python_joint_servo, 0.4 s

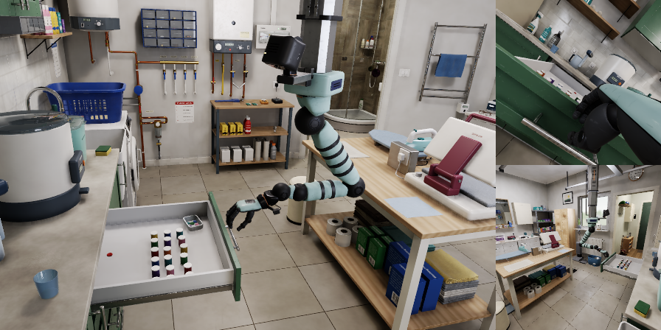R joints 44 -44 140 -2 -32 0, 222 -183 93, 33 -30 -89, 66 -60 45, 23, tips 15 28 125, 22 66 125, 5 67 124, -13 67 122, -32 67 109. Torso joints 241. Base. Camera 1289 544 872, -79 -50 -37, -55 84 4
arm.servo_j([0.768, -0.764, 2.443, -0.030, -0.565, 0.008])
arm.gripper.move(0.023)
arm.move_thumb(0.015, 0.028, 0.125)
arm.move_index(0.022, 0.066, 0.125)
arm.move_middle(0.005, 0.067, 0.124)
arm.move_ring(-0.013, 0.067, 0.122)
arm.move_little(-0.032, 0.067, 0.109)
torso.move(0.241)
base.move(0.000, 0.000, 0.000)

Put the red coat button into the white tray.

arm.servo_j([0.787, -0.575, 2.471, -0.026, -0.702, 0.013])
arm.gripper.move(0.022)
arm.move_thumb(0.015, 0.029, 0.125)
arm.move_index(0.022, 0.065, 0.126)
arm.move_middle(0.005, 0.065, 0.125)
arm.move_ring(-0.013, 0.066, 0.122)
arm.move_little(-0.033, 0.067, 0.109)
